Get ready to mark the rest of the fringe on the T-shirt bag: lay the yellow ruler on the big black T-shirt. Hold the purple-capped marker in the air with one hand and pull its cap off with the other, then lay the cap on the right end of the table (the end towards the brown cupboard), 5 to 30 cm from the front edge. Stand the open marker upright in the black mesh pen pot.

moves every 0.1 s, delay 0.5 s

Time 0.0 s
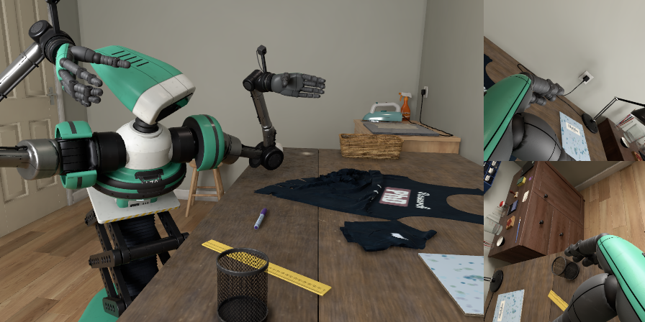C511 R436495431596528492482536408096t515488623i521606624m504606625r487607622l472604602e344537439 L545500529521513403402501479096t515512623i521394624m504394625r487393622l472396602e526569607

hold
R499495502 L499495502e503499496
R498486504499500499500e504491500 L498487504e505493490
R498477504e504484502 L498478504499500499500e505486487
R499476502e503481504 L499477502e504483486
R500482499e500483505 L500482499e502486485
R502492496501500501500e499490504 L502491496501500501500e502493483
R503501496e500497501 L502499495e502500485
R502504497 Le503503491
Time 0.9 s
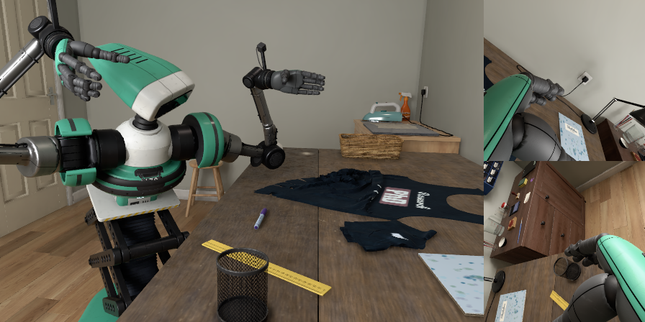C511 R436491431596527492482535408096t515488623i521606624m504606625r487607622l472604602e344536439 L544496530521513403402501479096t515512623i521394624m504394625r487393622l472396602e527568604

L501502499
hold
hold
Rm500499500 L499498501
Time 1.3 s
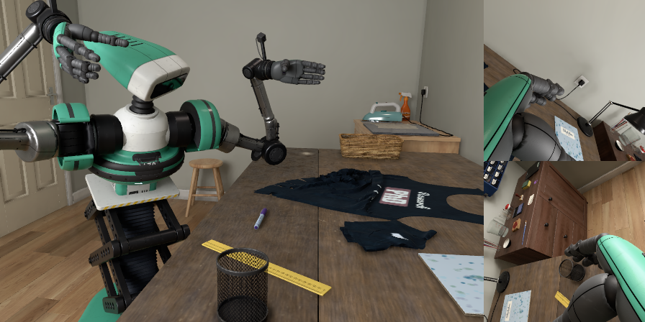C511 R436485431596527492482536408096t515488623i521606624m504606625r487607622l472604602e345529441 L544490529521513403402501479096t515512623i521394624m504394625r487393622l472396602e528562599

Ri498500500m500488501r500494501l500499500
Ri496500500m500457488r500467498l502482507 L500500500501500500500
Ri495500500m502442464r502438474l505451500
Rm502456455r502445453l507438474
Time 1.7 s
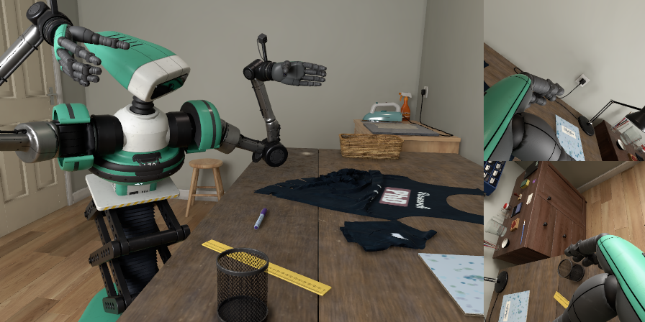C511 R436486430596528492482536408096t515488623i521606624m504606625r487607622l472604602e345530440 L545491529521513403402501479096t515512623i521394624m504394625r487393622l472396602e529564596

Ri498500500m502480465r503469452l505456455
Rl503484459 L500499500
Rm500498493r500499491
Rm500500496
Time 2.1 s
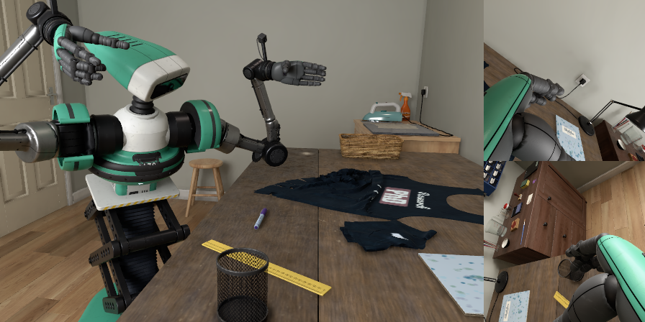C511 R436486431596528492482536408087t515488623i518605624m504576620r487585622l473594607e345530441 L545491529521513403402501479096t515512623i521394624m504394625r487393622l472396602e529563596

Rm500500497r501500498
Rl500500498 Li498500500m500512501r500507501l500501501
Rr500500498 Li496500500m500543488r500533498l502518507
Rr500501497 Li495500500m501558464r502561474l505549500
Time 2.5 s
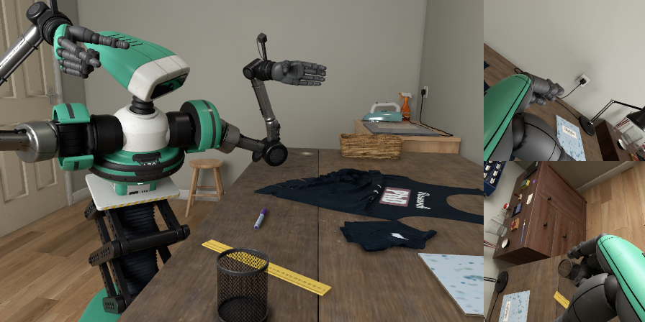C511 R436486431596528492482536408071t515488623i516605624m506544578r490539571l478539564e345530441 L545491529521514403402501479096t515512623i521394624m504394625r487393622l472396602e529563596

Rr500500498 Lm502544455r502555453l507563474
Rr500500499 Li498500500m502520465r504531452l505544454
Lm501505485r502507473l503515461
Lm501502493l501500482
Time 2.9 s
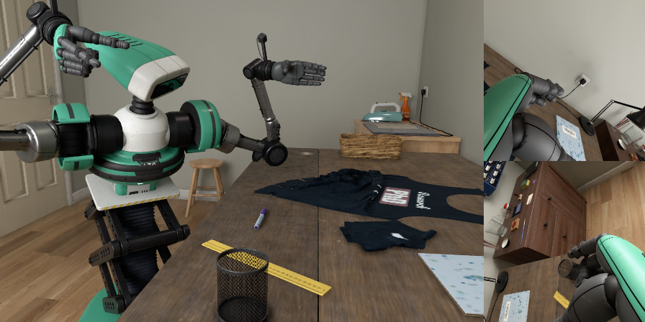C511 R436486431596528492482536408072t515488623i516605624m506543575r491539569l479539560e345530441 L545491529521514403402501479096t515512623i520394624m504401626r487398622l472397603e529563596

Lm500500495r500500494l501499493
L501502497500502499500t500495501i500505501
L503505491500506496500t500490501i500510501
L507511482500511492500t500488501i500511501
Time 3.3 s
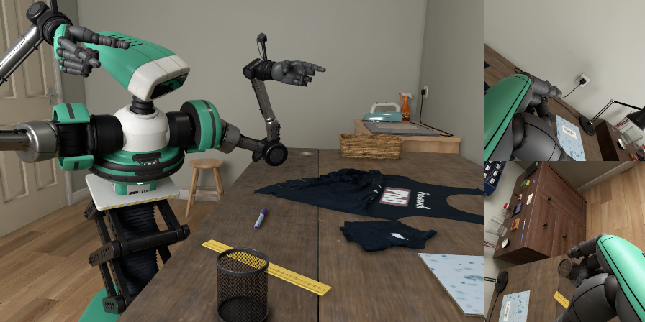C511 R436486431596528492482536408071t515488623i516605624m506543575r490540567l478539559e345530441 L545491529521514403402501479072t515512623i516396624m506455580r490460574l478463572e529563596

L510516473500517488500t500489500i500513496
L512520467500521486500t500489494i500513488
L513522464499523484500t500488487i501514483
L500500501500500500500t501489483i500506490
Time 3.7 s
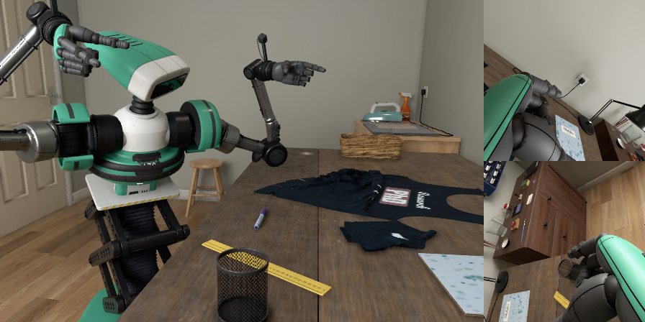C511 R436486431596527492482536408071t515488623i516605624m506543575r490540567l478539559e345530441 L545491528519513403402502481067t515509624i516398625m506456574r490460567l479461560e529564596

L501501499t500496491i500503494
L501501499t499498497i499499500
Lt499498500i500502499m500501499r500499498l500500498
Lm500500497r500500497l500500497
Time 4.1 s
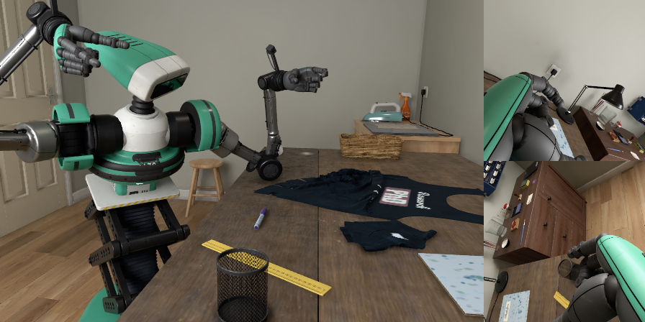C511 R436486431596527492482536408071t515488623i516605624m506543575r490540567l478539559e345530441 L547496519501513401401517501042t515493622i516417617m506456574r490460566l479461560e524576591

L501500500m500500497r500500497
L501496500m500500497r500500497l500500498
L501493501m500500497l500499498
L500491502r500499498
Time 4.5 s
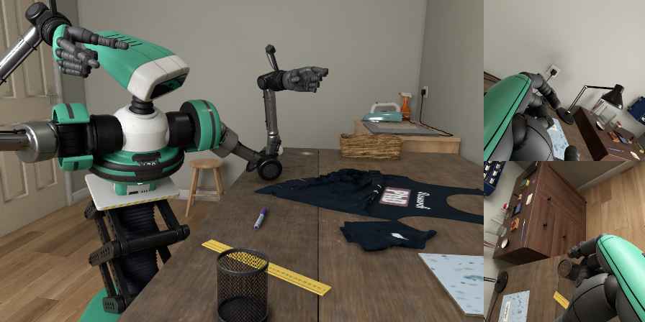C511 R436486430596527492482536408071t515488623i516605624m506543575r490540567l478539559e345530441 L547496518501513401402517501032t515486610i516421609m506456574r490460566l479461559e524576591

L499493501
Lr500499499
hold
hold
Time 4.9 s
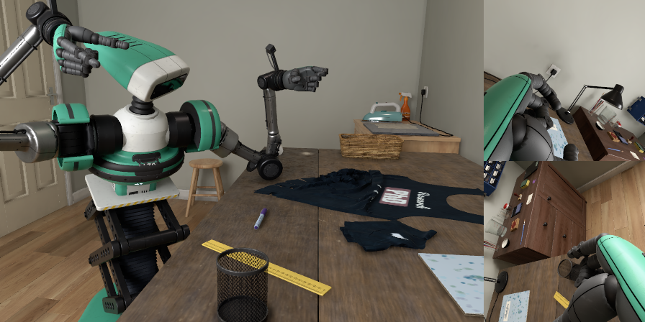C511 R436486431596528492482536408071t515488623i516605624m506543575r490540567l478539559e345530440 L547495518501513401401517501029t515484609i516423609m506456570r490460562l479461557e525575591

L500499499500501500500
L499493490499505499500t501495499i501505498
L497487478498510499500t500501500i500499500m500500506r500501505l500501504
L495481464498518498500t501495497i501504498m500500504r500501504l501501503
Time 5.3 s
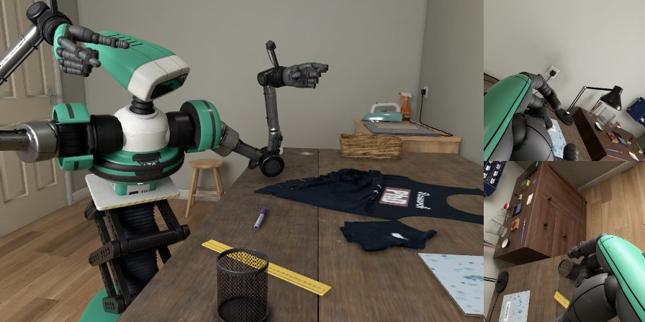C511 R436486431596527492482536408071t515488623i516605624m506543575r490540567l478539559e345530440 L547493519501513401401517502029t515484609i516423609m506456569r490459561l478460555e526572592

L493478455498523498500t500502498i499497500m500500505r500501503l501501503
L491480451500527498500r500500502
L490487453502527498500m500500501l500500501
L491495460504524498500
L493502468505521498500i500499500
